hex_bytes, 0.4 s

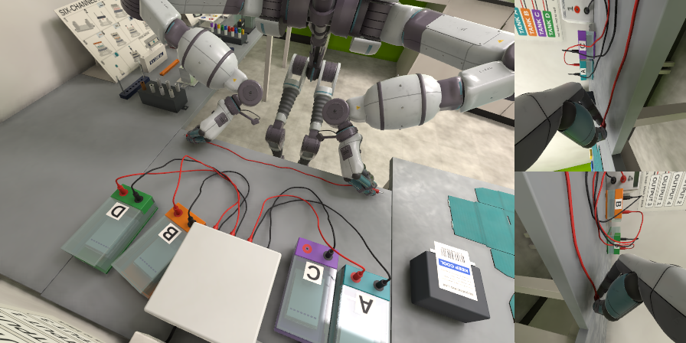R -205 602 632, -78 57 24, -34 -7 -94, 0, tips 21 43 153, 25 70 155, 9 56 78. L 383 602 427, 75 57 -32, 35 6 94, 0, tips 21 -46 153, 24 -73 155, 9 -56 79. Base. Camera 632, 3 78 62, 100 -4 0

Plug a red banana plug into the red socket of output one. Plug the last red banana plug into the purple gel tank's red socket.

7A1817778800800800FFF8008008008008008008008008007A07E4791800800800FFF800800800800800800800800800800800800
